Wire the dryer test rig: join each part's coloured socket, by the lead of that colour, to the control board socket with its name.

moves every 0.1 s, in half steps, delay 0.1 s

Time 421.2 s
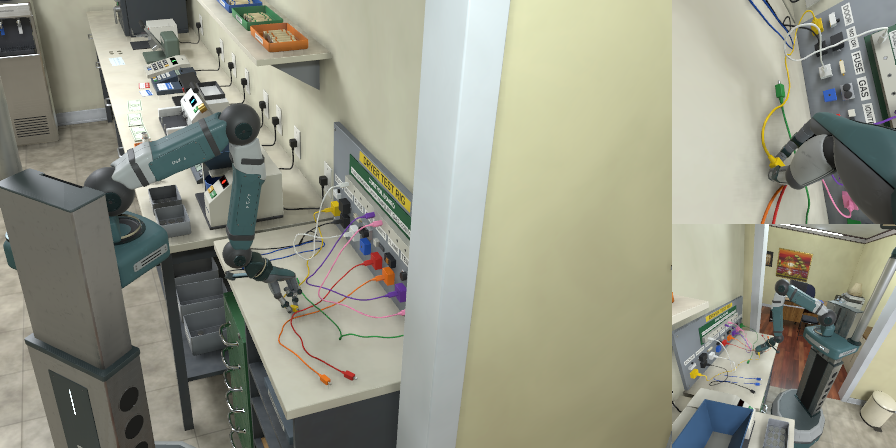C530 R468791652538587470563499578003t514533625i516557626m507544567e441655645

R500506514487480484500
R500504510492486489500
R499504508
hold
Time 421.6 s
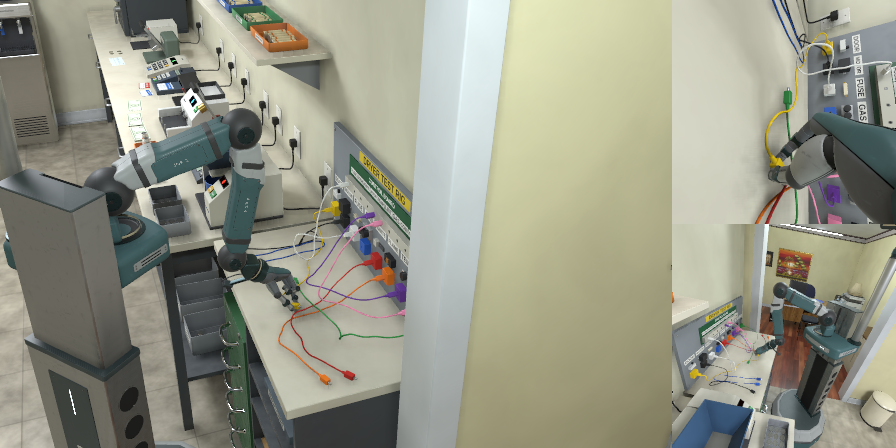C530 R469791654551580469552500585003t514533625i516557626m507544567e442659649

R500504502500498498500
hold
R500502500500500500500t503509497i501494498m500500499
Rt503512497i501492498
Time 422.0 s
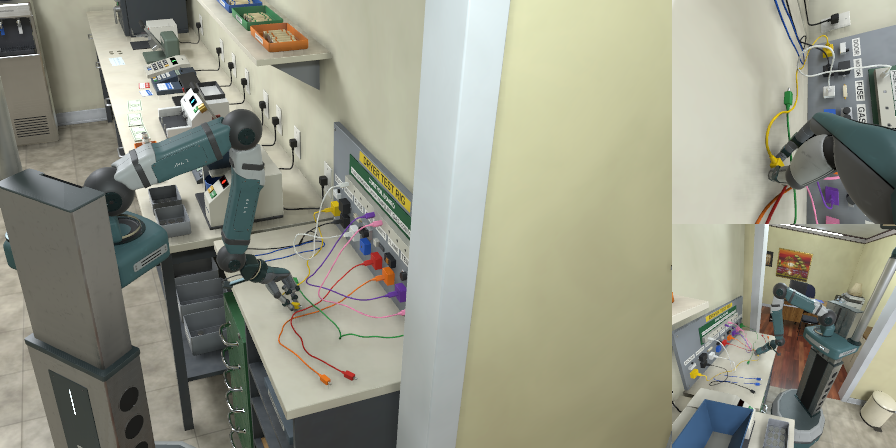C530 R469791655552580469551499586003t514533625i516557626m507544567e442660649

Rt504520493i503484494
R502500502t505528489i505475489m500500499
R502486502t505529488i505474488m500501498
R503466504
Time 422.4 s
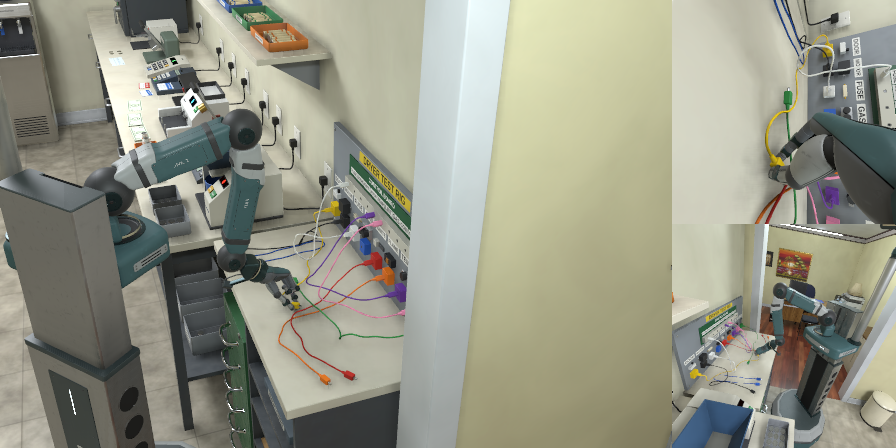C530 R469790655552580469551500586001t515534625i516557626m507544566e441659649

R504444514496494503500t504522492i504480492m500501497
R510428527491488505500t503514496i502487496
R517424548483480509500i500486495
R526426565479472511500t504513496i497485494
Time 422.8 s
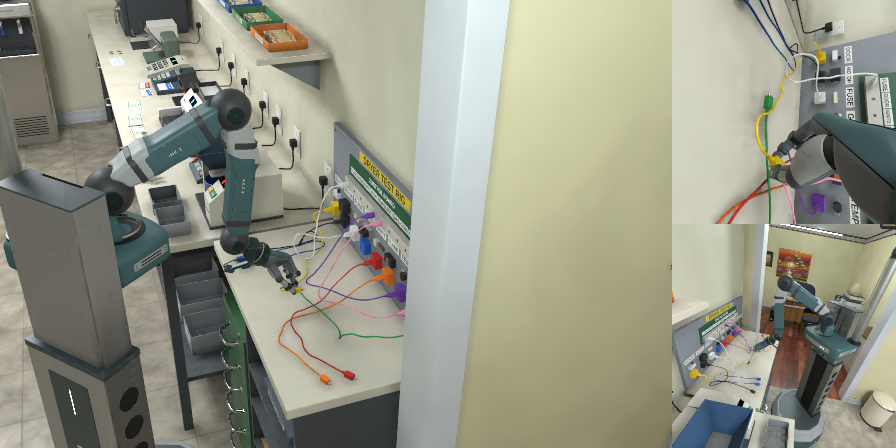C530 R471777660552580469544507590002t514534625i518558627m507545563e433642649

R529426574476468514500t505515495
R528428577476468514500t504518494i502482493
R528428577478468513500t504521493i503480492
R528428577477470511500t504524491i504478490
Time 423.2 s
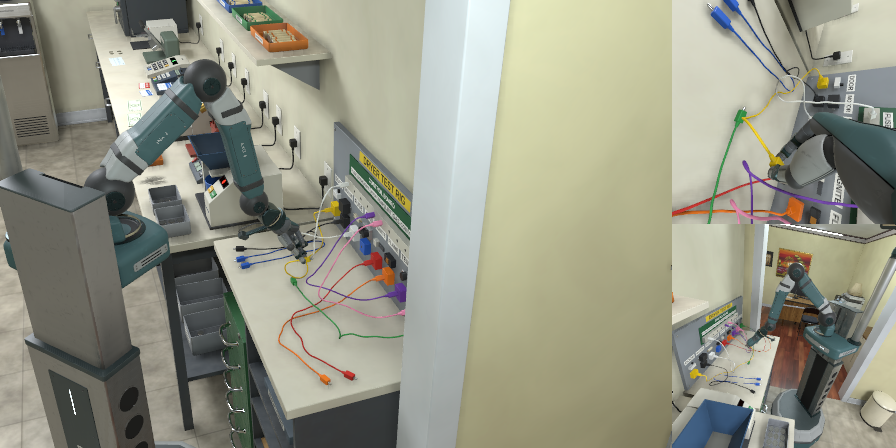C530 R477763674552579467523524594002t516534625i516557626m507545563e422630650

R528428577477470511500t504526490i504475489
R526430579478470513500t504528488i504473487
R526430577478470513500
R528430577479470511500
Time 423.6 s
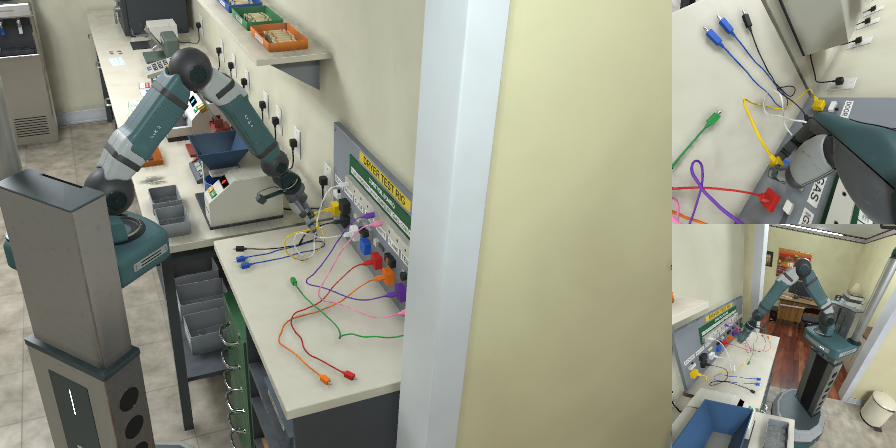C530 R484745692553578466496543590002t516535625i516557626m507545563e413624653

R527430575479470511500
R527434573479470511500
R532454568483476511500
R539478557487482508500
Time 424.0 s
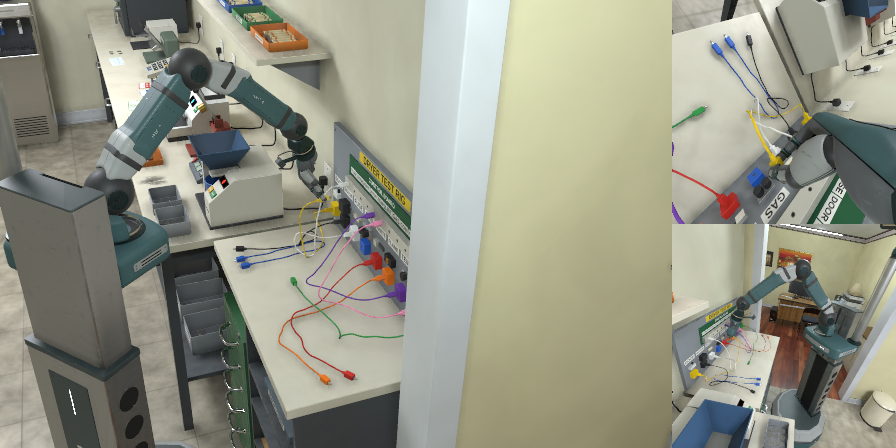C530 R490732708554577466474554580002t516535625i516557626m507545563e414627658

R540504538
R537522521
R530522510500502500500
R519512505
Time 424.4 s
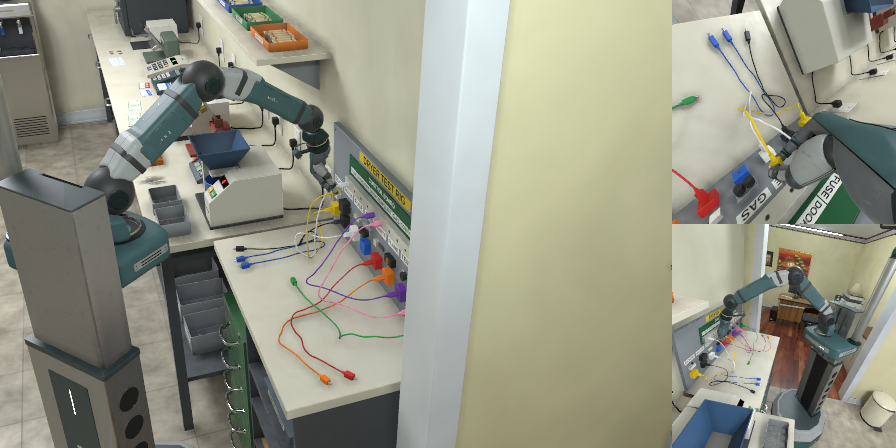C530 R497734713553577466470555578002t516535625i516557626m507545563e419635662

R511506504t503521492i504480491
R504502501t502513496i502487495
R502500500i502486495
hold
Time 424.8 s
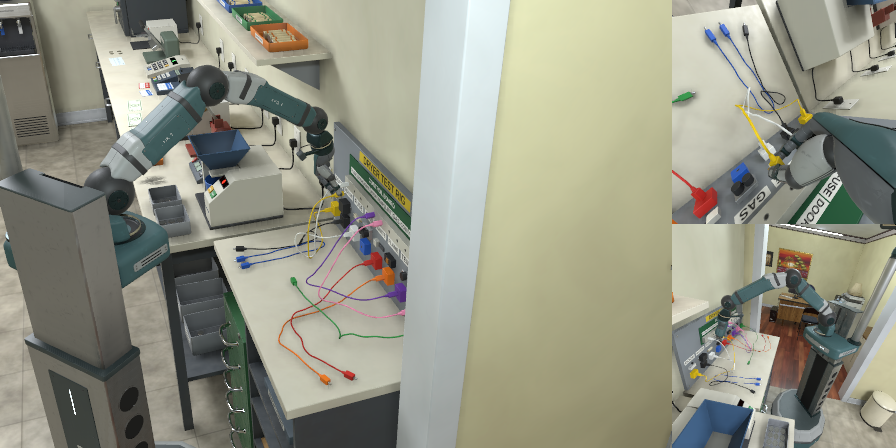C530 R499735714553577465470555578002t516534625i516558626m507545563e421638663

hold
R507500503
R511502504
R517502508
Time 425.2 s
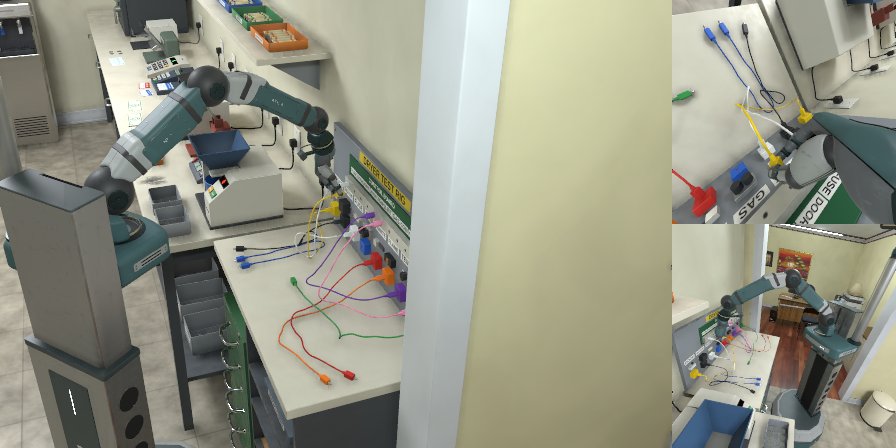C530 R501735715553577465470555578002t516534625i517558626m507545563e421639664

R521500507
R519500507
R515500506
R510500502
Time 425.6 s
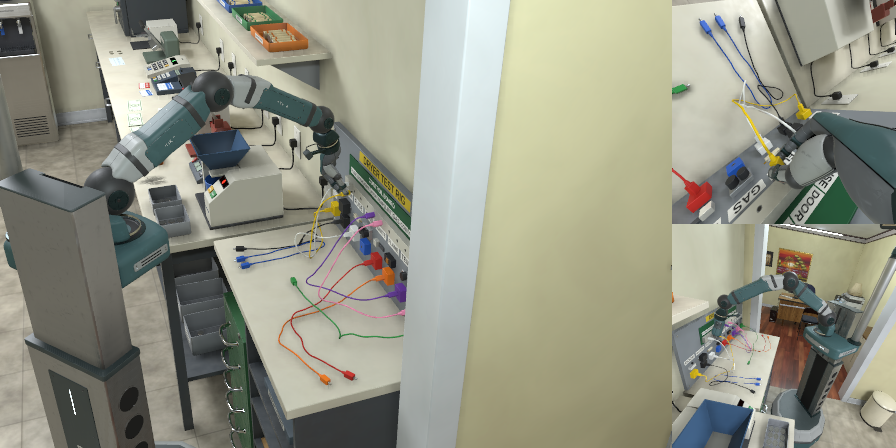C530 R504735716553577465470556578002t516534625i517558626m507545563e423642665

R509500503
R509498503500498500500t503515495i502484494
R511498504498498500500
R513498504498498500500t502517494i502481492
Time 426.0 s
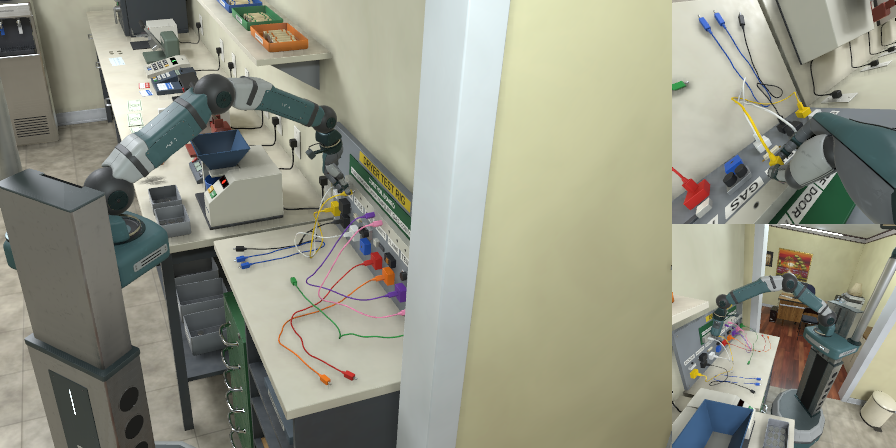C530 R506735717553577465469556577002t517534625i517558626m507545563e425644665

R512496502498498500500t501519493i503479491
Rt500522492i505477490
Rt499524491i505475489
R506500499t499526489i506472487
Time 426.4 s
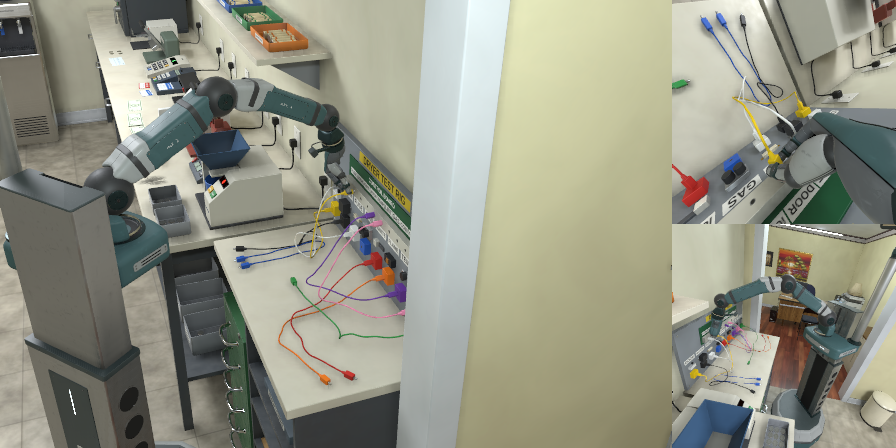C530 R507735717553577465468557576001t519535625i516557626m507545563e425645666

hold
Rt498526489
hold
hold
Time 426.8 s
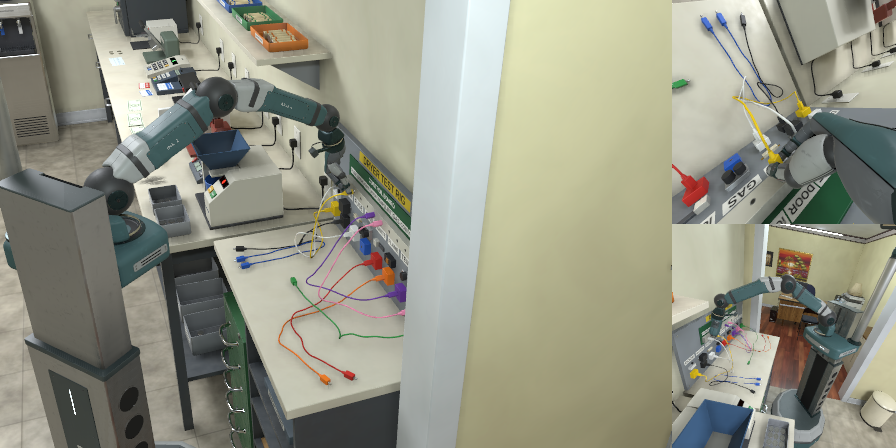C530 R507735717553577465468557576001t519536624i516558626m507545563e425646666

hold
hold
Rt497525489
R506498501t498528487i507467483
R510496500500498500500t498529487i507467482
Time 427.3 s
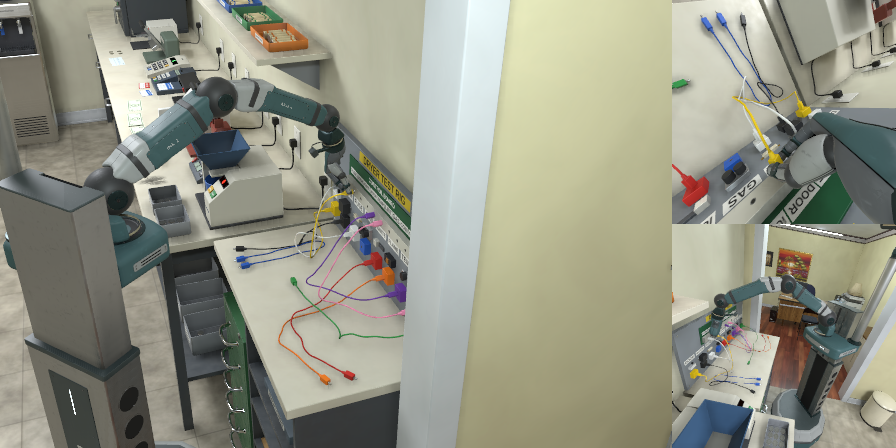C530 R507735717553577465468557576001t519536624i516558626m507545563e425646666

R514496502498496500500i507466482
R518496501498496500500t497529487
R523496503498496500500
R523496503498496500500
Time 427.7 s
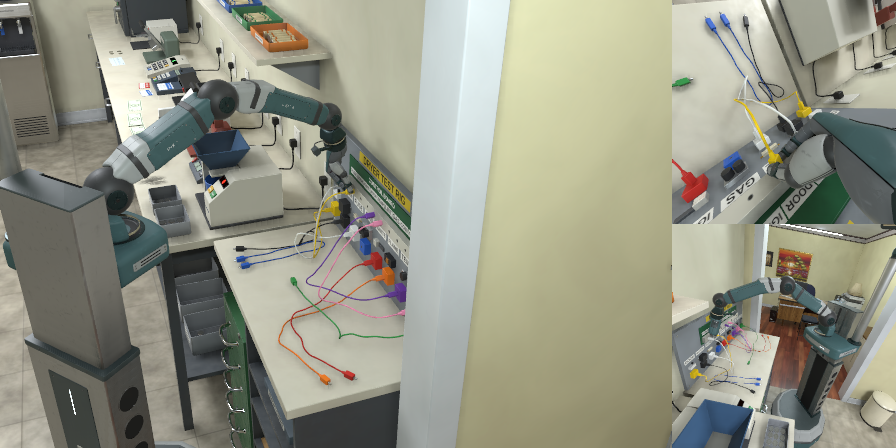C530 R508735717553577465466558574001t519536624i516558626m507545563e426648666

R523496503498498500500t500531486i506468484
R523496503
hold
hold
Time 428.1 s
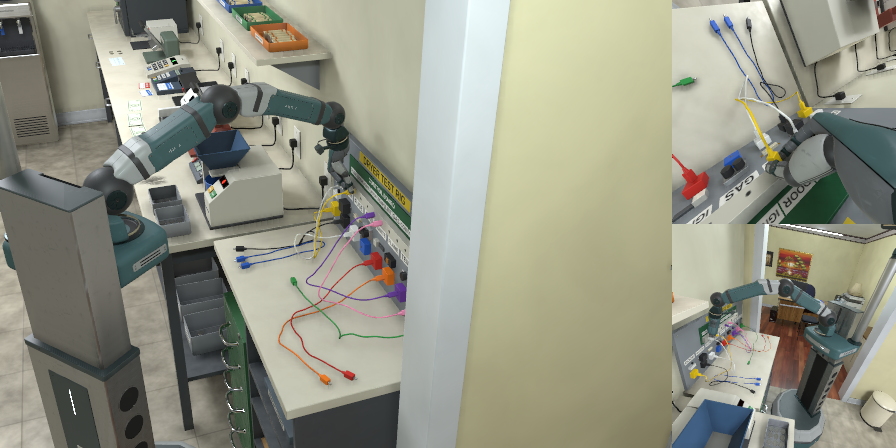C530 R509734718553577464464559573000t523538624i516559627m507545563e428651667

R516498502
R516498502502500498500
hold
R514498500
R508500499505504495500
R502500500507506495500
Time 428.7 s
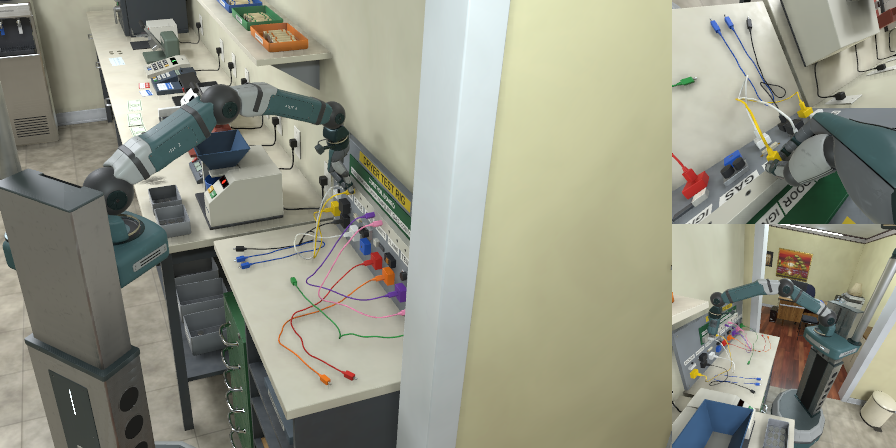C530 R509734718553577464465558573000t523537624i516559627m507545563e427650667

R500500498505506495500
R500502498
R500500498
hold
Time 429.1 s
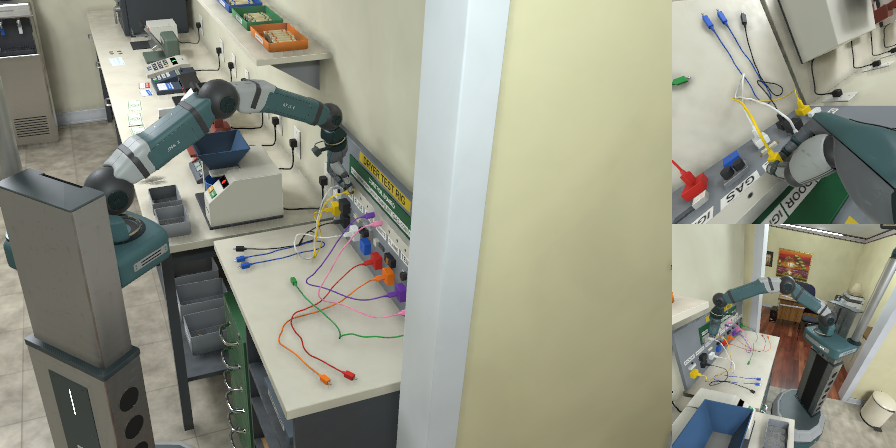C530 R509734717554577465468557575000t520537624i516559627m507545563e426647666

hold
Rt500517494i504480493
Rt500502500i500498500
Rt500498500i499502500
Rt499496499i499503499
R500502500t498492499i499508498m500500502
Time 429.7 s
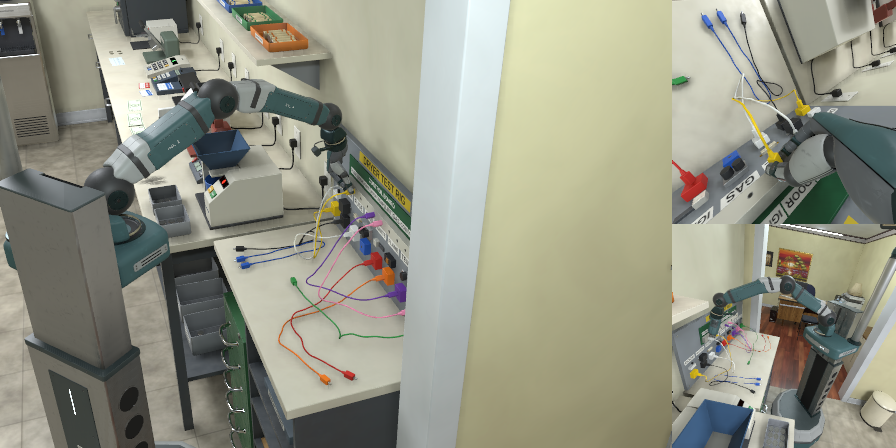C530 R509734717554577465468557576004t521535625i516562627m507545563e426647666

Rt496491499m500498504
Rt496495501i499506499m500499508
Rt497498500m500499504
R497494505i499505500m500500502
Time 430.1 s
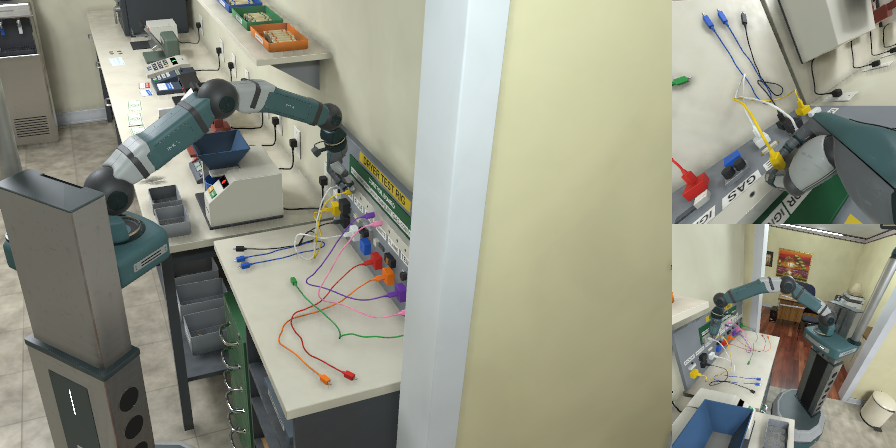C530 R509734717554577465468557576012t517527624i516564625m507544568e426647666

R487480508500500500500t498501500m500500502
R474470504502502500500
R461466494504512501500i498503500
R453478483510524500500i500499500m499500502
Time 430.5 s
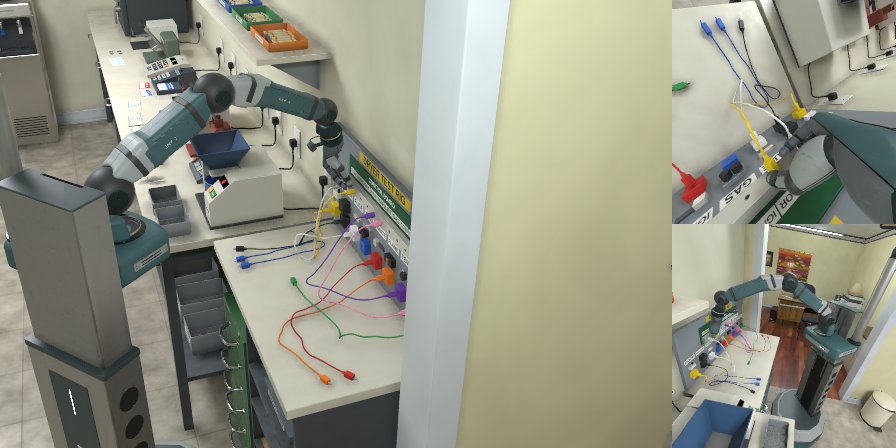C530 R505730718553577465469556577014t515528624i515569625m507544571e424643665

R459508472514536502500i500497500m499500502
R466532465516544502500m500500502
R472542462519548503500i500497500m500500502
R472544464521548503500
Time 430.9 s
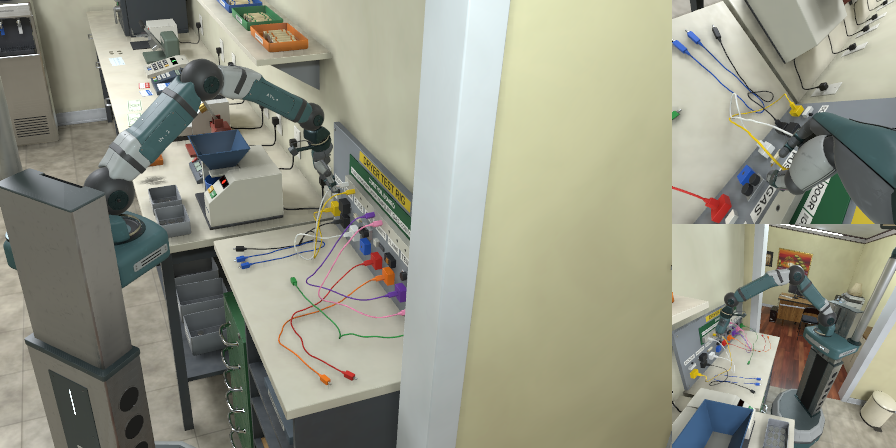C530 R495734710540583460495545589012t515528624i515567625m506543573e418632660

R472546464521548503500
R474546463521546503500
R477548465521546503500
R477548465521546505500
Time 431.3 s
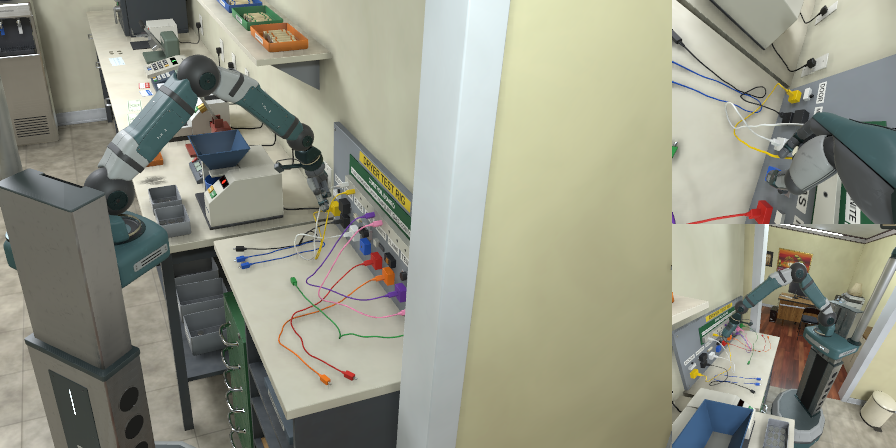C530 R489744703525589463527531591012t515528624i515566625m506543574e417629657

R475548465523546505500
R475548465523546503500
R474546463523544505500
R476548461523544505500
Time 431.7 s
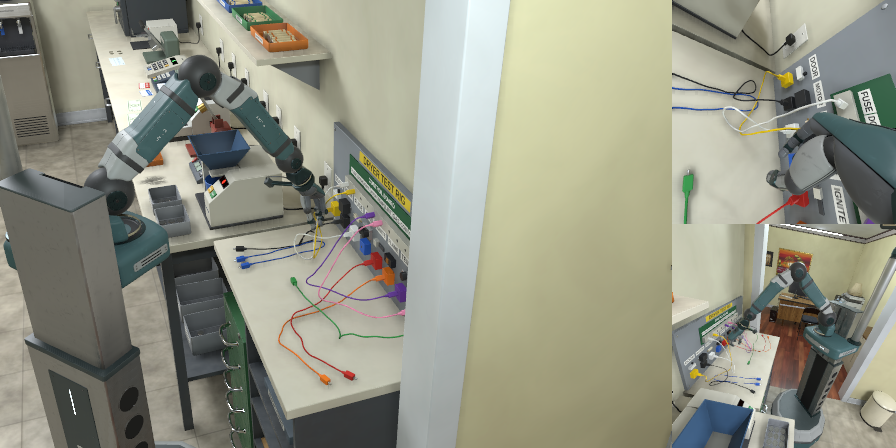C530 R483755696510596472556517581012t515528624i515566625m506543574e419629655

R476548461525544504500
R474546463525544504500
R474546461527544504500
R474546461525542504500
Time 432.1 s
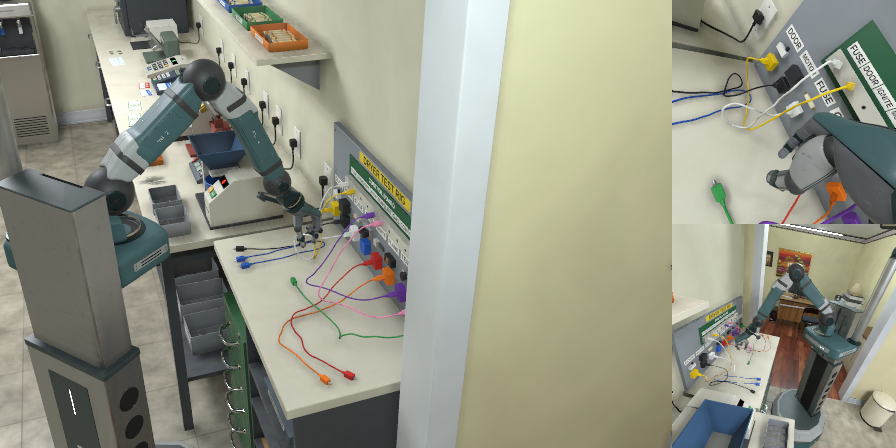C530 R478764689502599487577507564012t515528624i515566625m506543574e421631654

R474546463525540504500
R479548469521534503500
R487550478514522502500
R492548485508512501500
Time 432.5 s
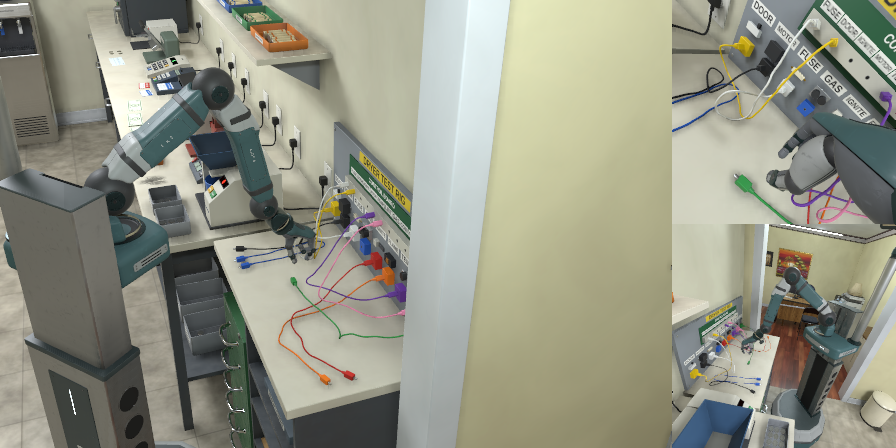C530 R473775683498600505592500540012t515528624i515566625m506543574e428638653

R497538492
R500524498500502500500
R500512500
R500504500500500500500
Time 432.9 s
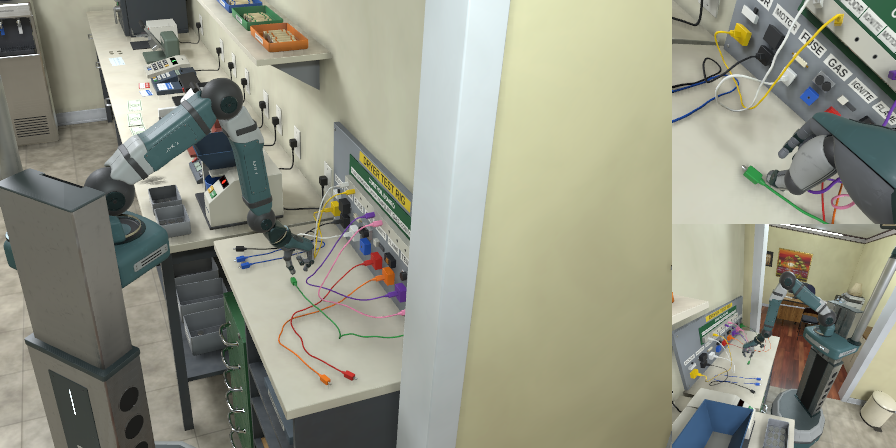C530 R472781682497600507593500538012t515528624i515566625m506543574e431643655

hold
hold
hold
R494510503
R488522504500498500500
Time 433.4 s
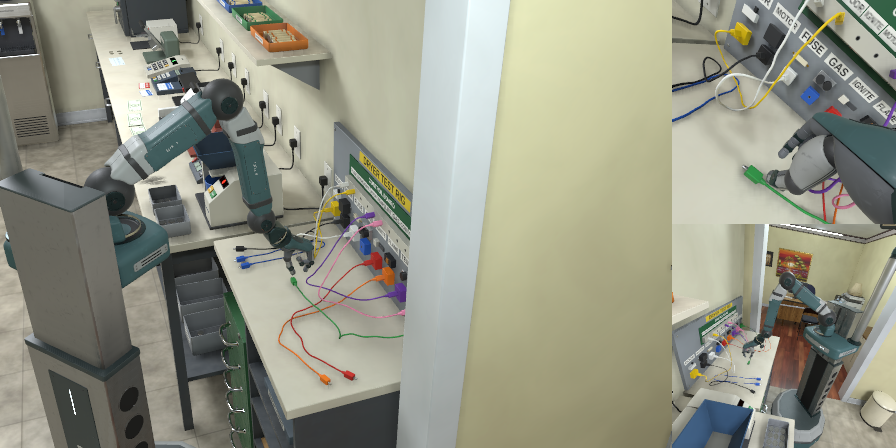C530 R472781682498600507592500538012t515528624i515566625m506543574e431643655

R482530505500496500500
R483532507
R488530504500498500500
R494526503
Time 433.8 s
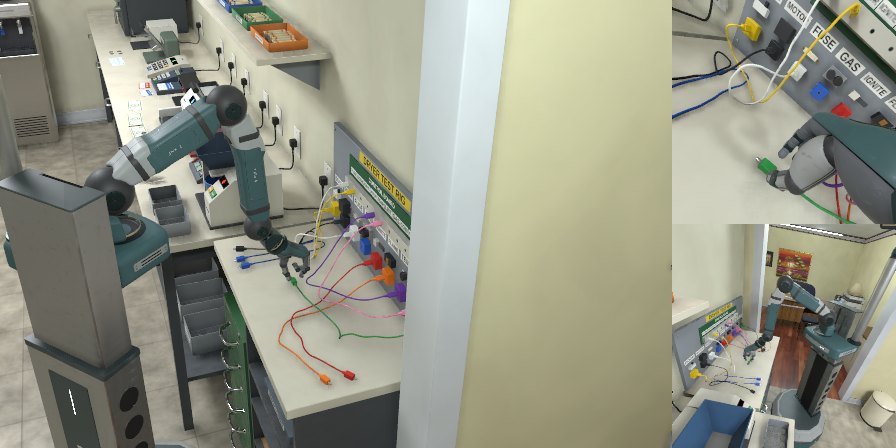C530 R469788683497600507592500540012t515528624i515566625m506543574e433649658

R498520502
R500514500
hold
R500502500
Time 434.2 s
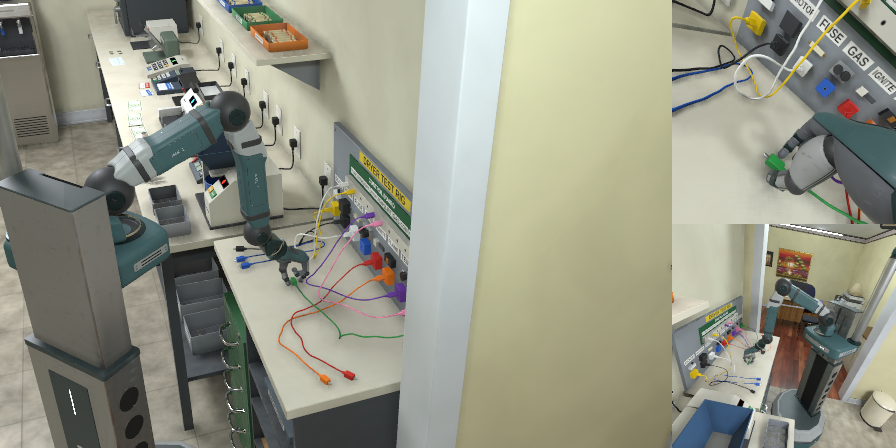C530 R468791683497600507592500540012t515528624i515566625m506543574e434652658

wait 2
Rt500505500i500496500
hold
Ri500496500
Rt500506500i500496501
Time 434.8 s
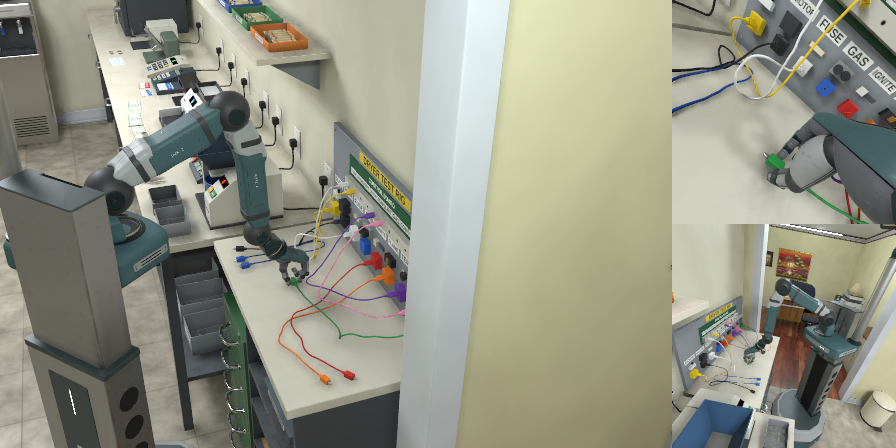C530 R468791683497600506592500540008t515530625i515563625m506543574e434652658

Ri500496501
Rt500506500i501495500
Rt500502499
Rt501504498i501496498m500500499
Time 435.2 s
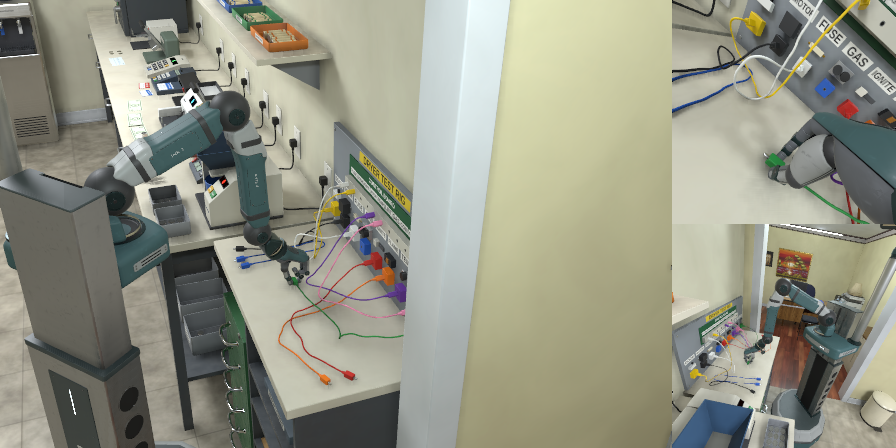C530 R468791683497600507592500540003t515534625i516560626m506543574e434652658

R500504498502504502500m500500498
R500504498507508503500m500500497
R499504496511516504500t500503499
R499502496517524506500
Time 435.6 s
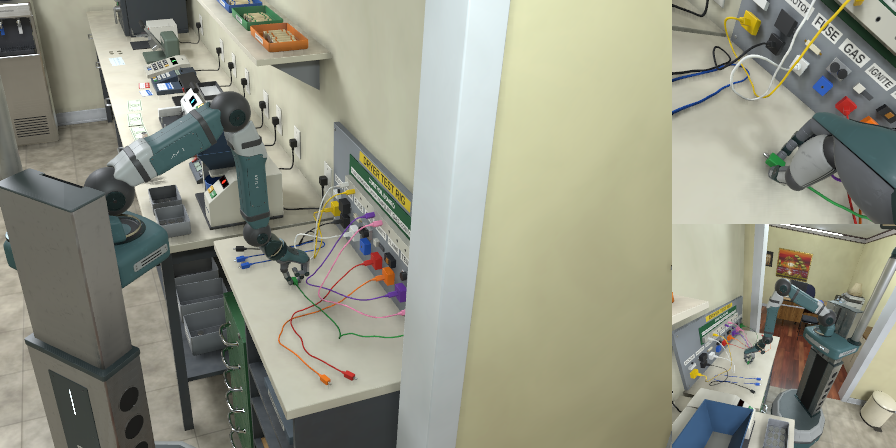C530 R469791683497599510593499536002t515534624i516560625m506544572e434652658

R499504494521530507500
R499504494525534506500
R497504494527534506500
R497506494529534504500
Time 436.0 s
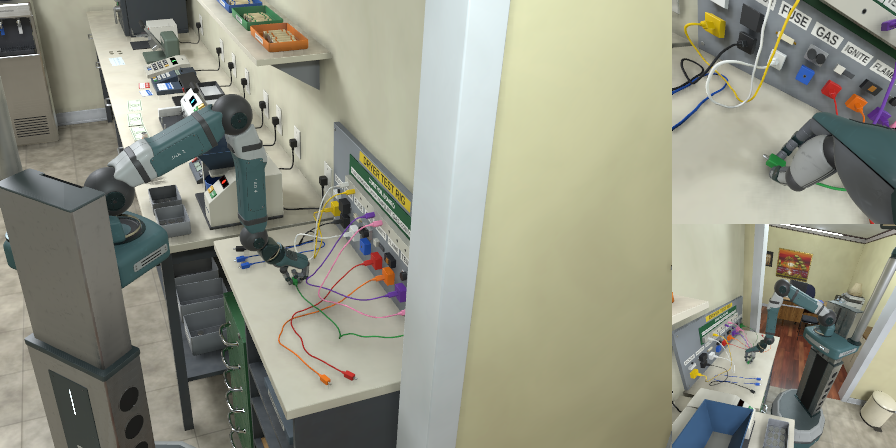C530 R468791683497596529599500511002t514535624i516560625m506543571e436654657

R497506492531532501500
R497506492532532499500t502502500m500500499
R497508494534530497500
R497508494534528495500
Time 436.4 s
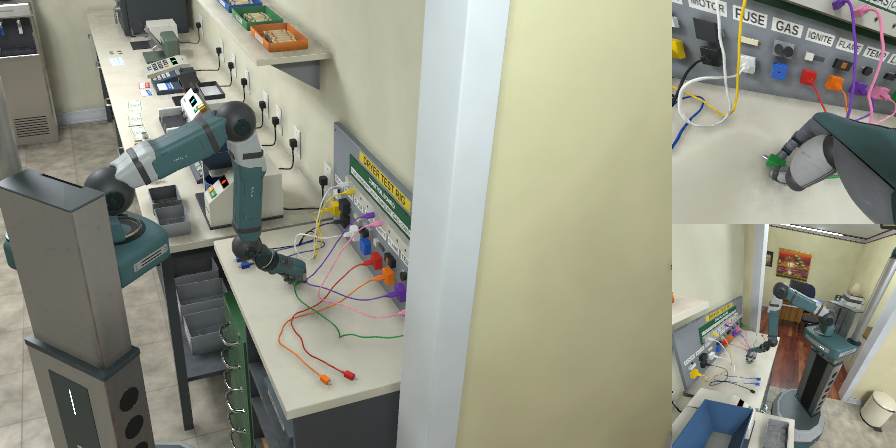C530 R468791682506586550599499488002t515535624i516560625m506544570e438660657

R495508495534524495500
R495508495531522493500
R497508494527518494500
R499506496519512495500
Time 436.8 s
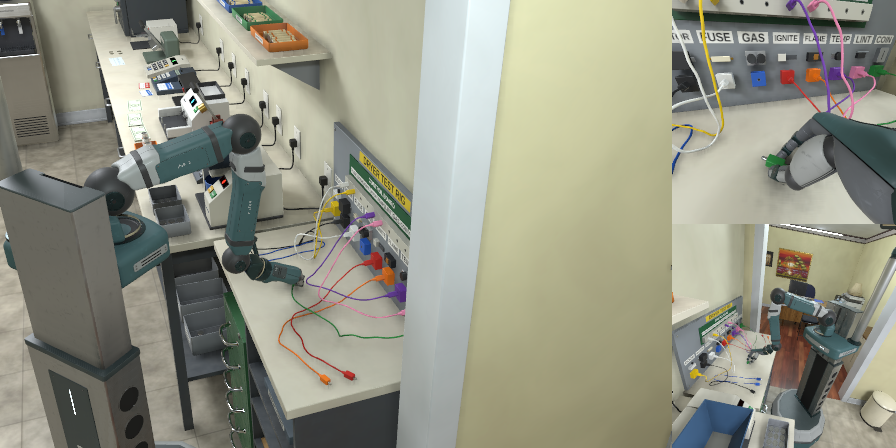C530 R468792682518574565597500474002t516534624i516560625m506544570e440666658

R500506498512506496500
hold
hold
Rt499505499i500494499
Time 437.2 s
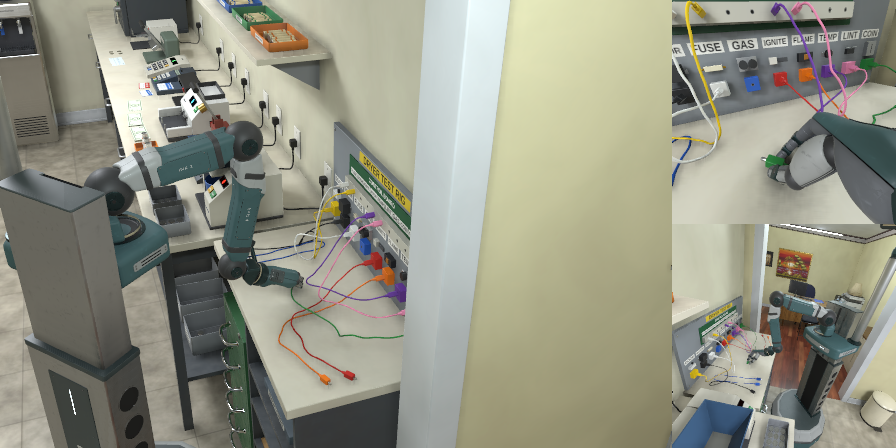C530 R468792682522569569595500470003t517534624i516560625m506544570e441671658

R500500500t500513496i502487496m500500499
R500484500t501522492i504479492m500500497
R504464497502502500500t502526489i505475488
R512438488503508506500t502521492i502478491m500500497
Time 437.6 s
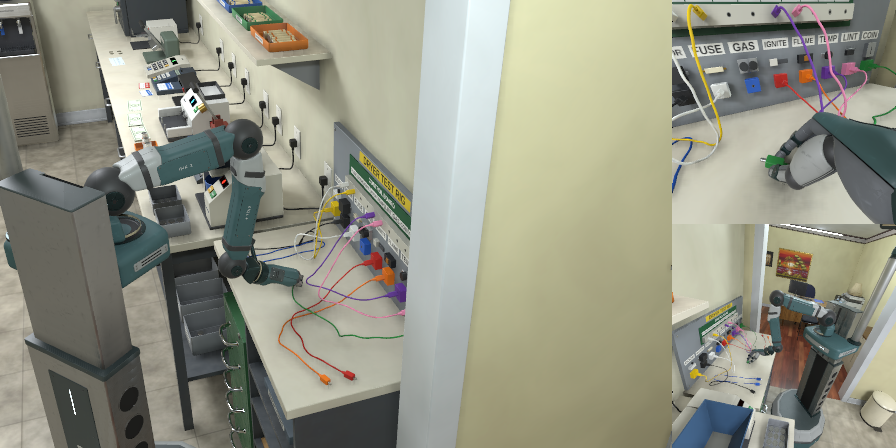C530 R468788682522568569595500470000t515536624i520558626m506544568e440667658

R525422478504514512500t503521492i500477490m500500497
R543418463505522519500t505522491m500500497
R555422451508530527500t505523491
R562424444510534529500t505524490i502476489m500501498
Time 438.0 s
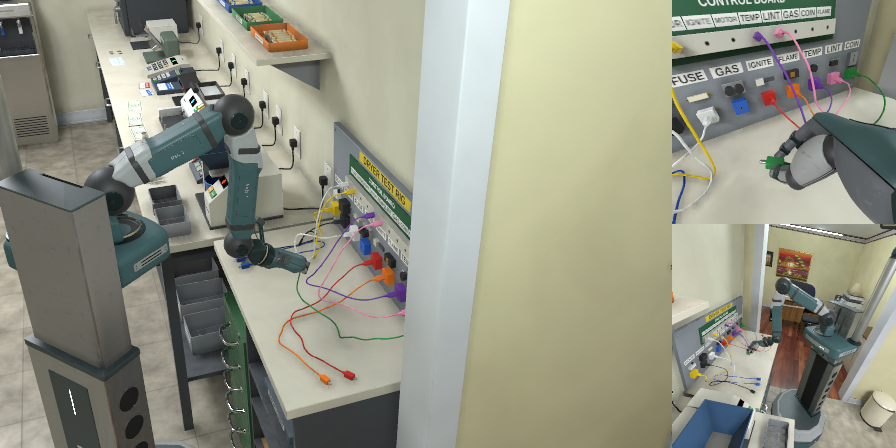C530 R475774676523569569590511459000t514536624i519558626m506544565e437652652

R564426442508534527500t505525490i501475488
R566428442508534527500
R568428439508534527500i505476489
R565430438508534527500
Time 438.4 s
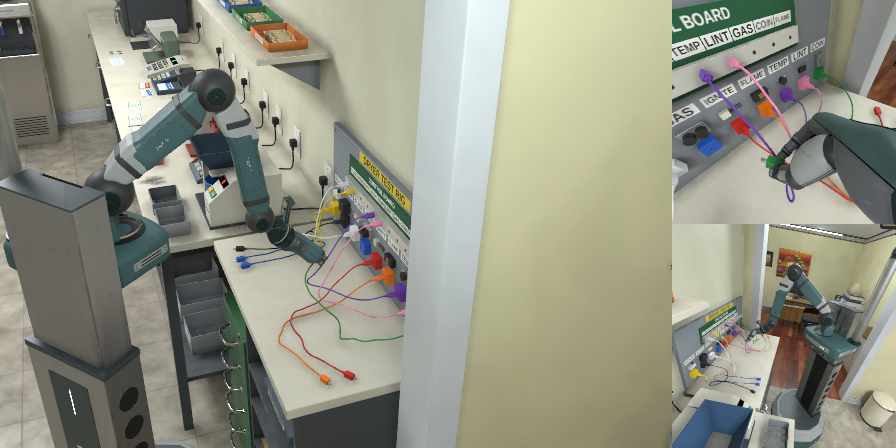C530 R490756663527568568570535438001t515535624i516558625m506545563e426629637

R567430437510534527500
R567430437510536525500
R565430438508534525500
R564430440508534525500
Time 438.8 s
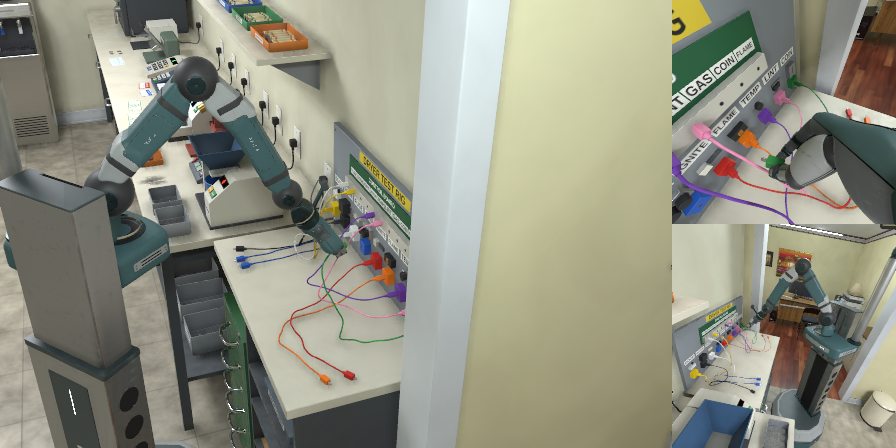C530 R503743652531569566547549427001t515535624i516558625m506545563e421623630

R566432444508532525500
R570456457507526519500
R573484477504518514500
R564510496501508508500
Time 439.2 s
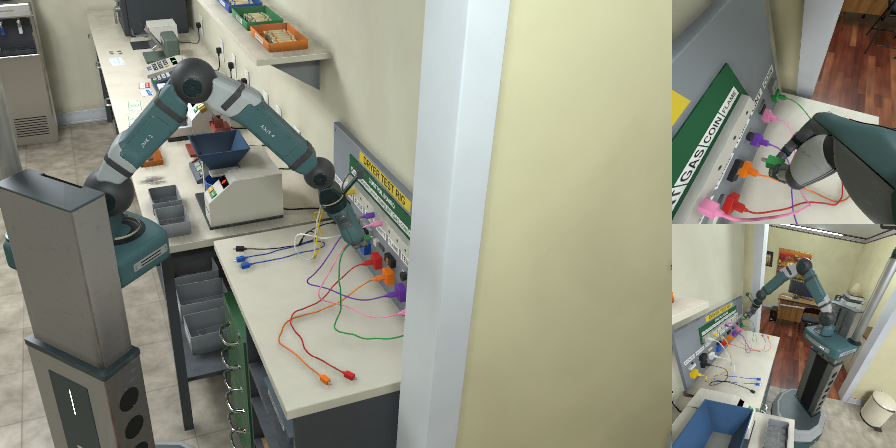C530 R520731641533570563521559422001t515535624i516558625m506545563e423624625

R550522509
R532520511
R521512507
R513504504
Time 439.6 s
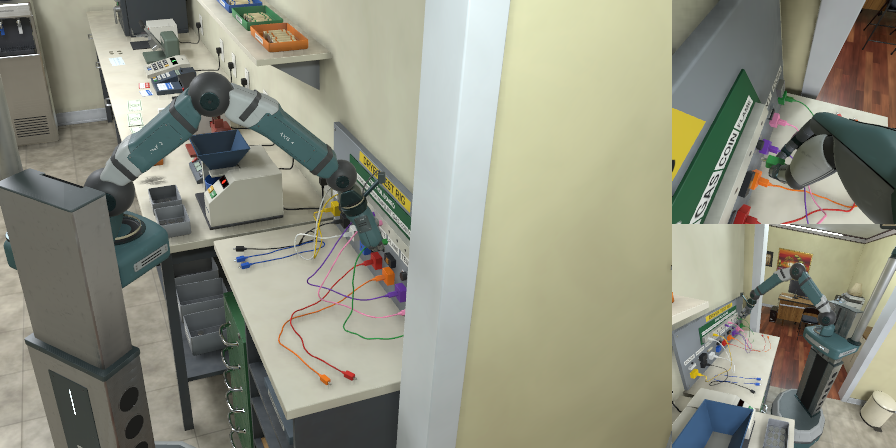C530 R528735643533571563520560422001t515535624i516558625m506545563e430631626

R507502503500500500500
hold
hold
hold
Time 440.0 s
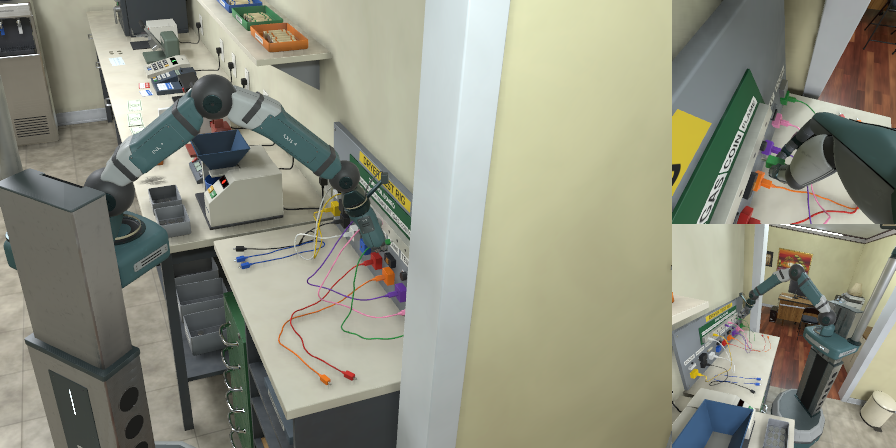C530 R529735643533571563520560422001t515535624i516558625m506545563e430631627

R504500499
R510498502
R512498502
R510500502
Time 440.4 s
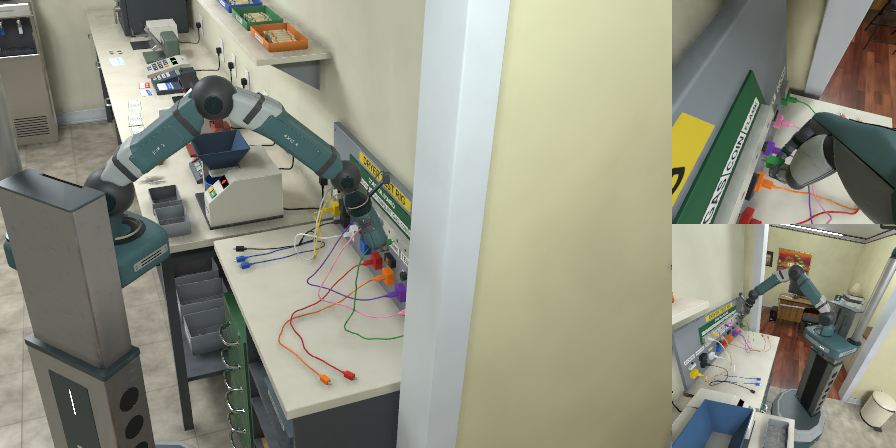C530 R530735644533571563520560422001t515535624i516558625m506545563e431632627

R509500503
R509500503
R507500503
R507500503
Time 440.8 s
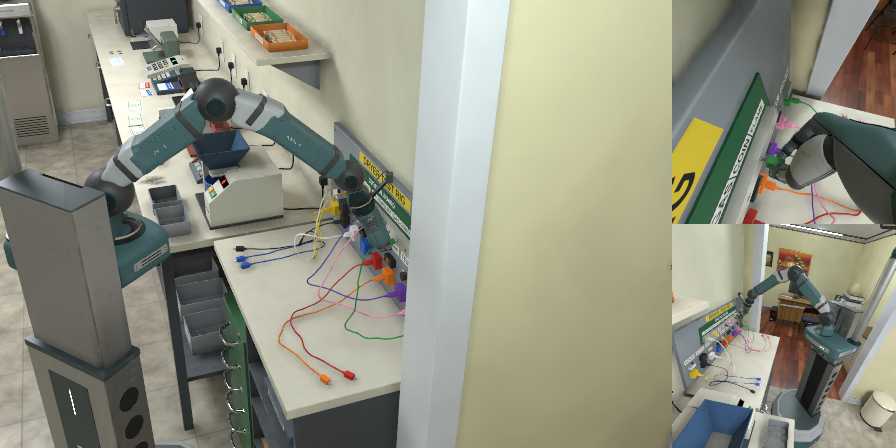C530 R532735644532571563520560422001t515535624i516558625m506545563e432634627

R509498505503504504500
R511496506503508506500
R511496508503508506500
R511496508503506506500
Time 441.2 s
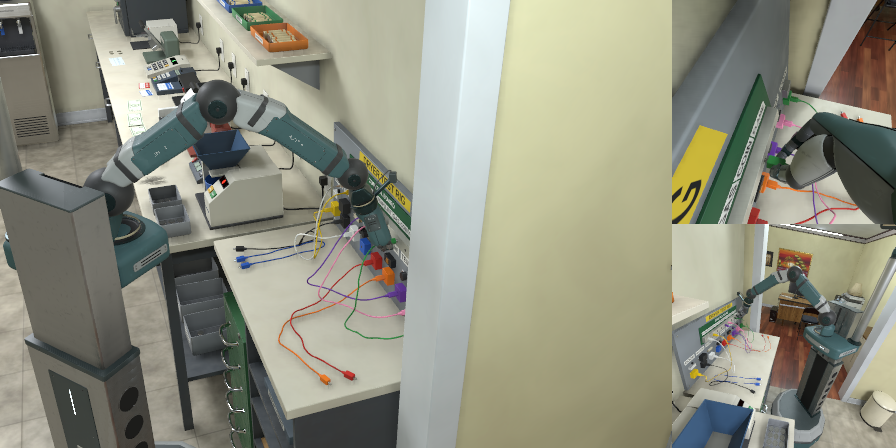C530 R533735645532571563514562423000t514536624i516559626m506545563e433635627

R511498508501504504500
hold
hold
hold
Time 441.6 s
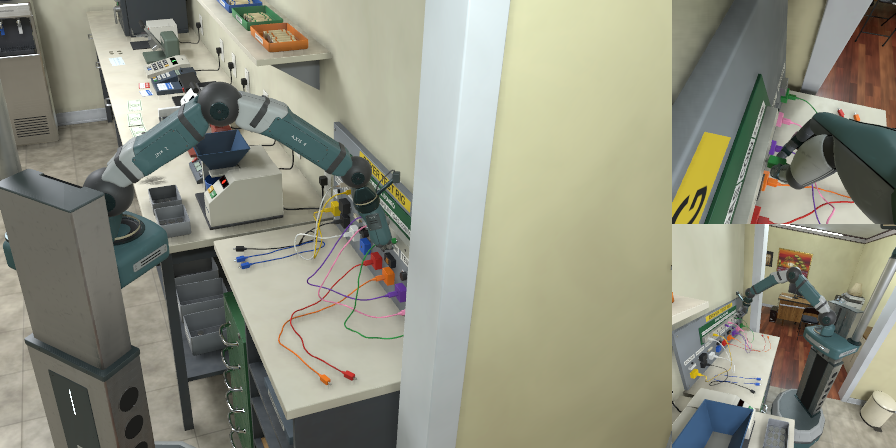C530 R533734645532571562511563423000t514537624i516559626m506545563e434636628

R511498506t507527488i506471486
R513500508t507528487i506470485
R518498509500504502500
R520498511503506504500t508528487
R518498511503506504500
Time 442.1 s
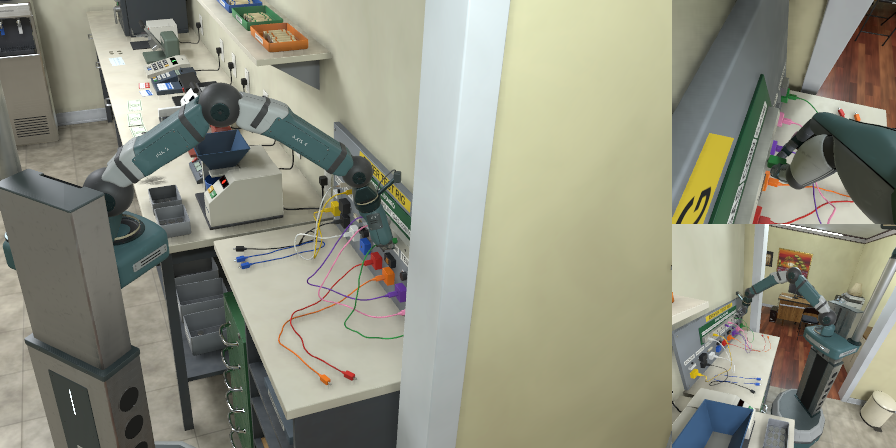C530 R534734645532572562509563423000t513538623i516560626m506545563e435638628

R518496511503506504500
R518496511
R516498512500502500500t507526488i506468484
hold
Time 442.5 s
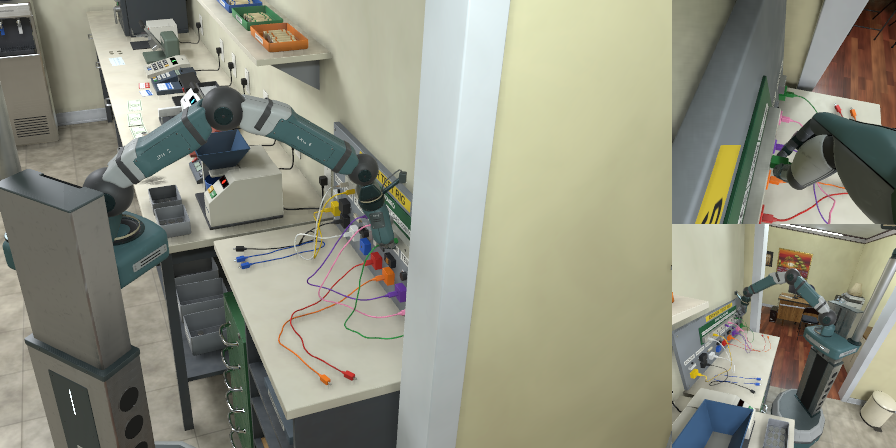C530 R535734646531572562504564423000t510540622i515561626m506545563e436639628

R514498510
hold
hold
R507500505499492490500
